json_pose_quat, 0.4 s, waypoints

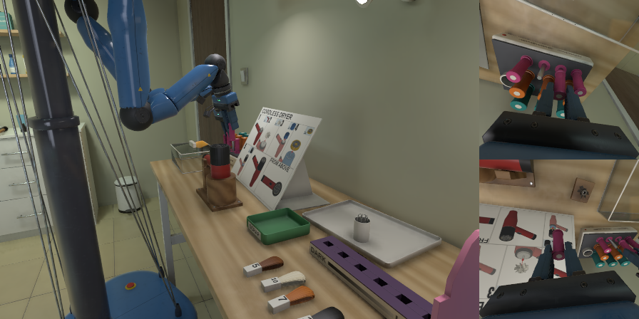R 406 -240 212, 28 -1 -96, 9 100 1, 24. L 585 -10 130, 27 -5 -96, 19 98 1, 24. Base. Camera -320 -1076 377, 65 72 -26, 73 -68 -3
{"right": {"position": [0.406, -0.240, 0.212], "rotation": [0.144, 0.045, 0.989, -0.001], "gripper": 0.024}, "left": {"position": [0.585, -0.010, 0.130], "rotation": [0.140, 0.094, 0.986, -0.011], "gripper": 0.024}, "base": [0.000, 0.000, 0.000]}

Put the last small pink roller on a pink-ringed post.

{"right": {"gripper": 0.020}, "left": {"position": [0.585, -0.011, 0.111], "rotation": [0.139, 0.094, 0.986, -0.011], "gripper": 0.020}}
